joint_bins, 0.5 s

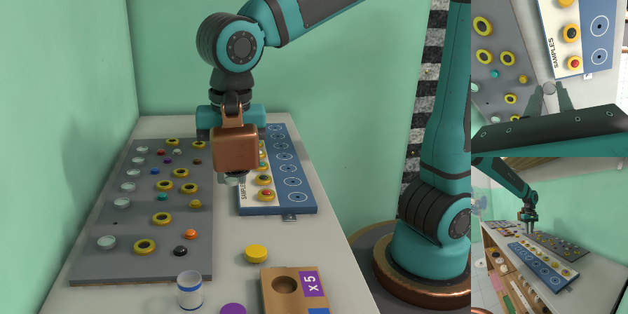R joints -34 -3 114 0 69 -67, 512 302 78, 0 0 -100, -98 -18 0, 26. Camera 401 948 414, 14 -90 -42, -99 -15 -2

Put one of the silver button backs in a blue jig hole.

119 99 158 128 127 137 0
